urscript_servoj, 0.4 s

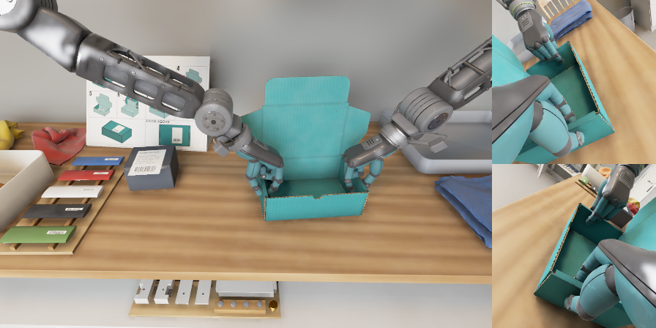R joints -28 56 -71 106 -38 -10 27, -63 -157 45, -1 1 -100, 11 99 1, 0, tips 14 37 123, 17 54 123, 7 46 60, -10 43 56. L joints -22 46 -79 108 -23 -26 12, -63 66 58, -1 3 -100, -10 99 3, 1, tips 15 -36 123, 16 -61 124, 7 -45 63, -10 -43 56. Torso joints 591. Base. Camera -566 145 471, 83 -6 -55, -8 -100 -1
servoj([-0.4937, 0.9800, -1.2340, 1.8492, -0.6599, -0.1821, 0.4720]) # right
rq_move(255) # right
set_thumb([0.014, 0.037, 0.123]) # right
set_index([0.017, 0.054, 0.123]) # right
set_middle([0.007, 0.046, 0.060]) # right
set_ring([-0.010, 0.043, 0.056]) # right
servoj([-0.3803, 0.8002, -1.3852, 1.8904, -0.4064, -0.4570, 0.2022]) # left
rq_move(251) # left
set_thumb([0.015, -0.036, 0.123]) # left
set_index([0.016, -0.061, 0.124]) # left
set_middle([0.007, -0.045, 0.063]) # left
set_ring([-0.010, -0.043, 0.056]) # left
set_torso([0.591])
set_base([0.000, 0.000, 0.0000])

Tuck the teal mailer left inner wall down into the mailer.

servoj([-0.4913, 0.9603, -1.2274, 1.8128, -0.6651, -0.1699, 0.4732]) # right
set_thumb([0.019, 0.068, 0.108]) # right
set_index([0.022, 0.028, 0.109]) # right
set_middle([0.006, 0.045, 0.063]) # right
servoj([-0.4363, 0.8341, -1.3139, 1.8661, -0.4915, -0.2798, 0.2636]) # left
rq_move(255) # left
set_thumb([0.019, -0.064, 0.110]) # left
set_index([0.022, -0.028, 0.108]) # left
set_ring([-0.010, -0.043, 0.057]) # left
set_torso([0.590])
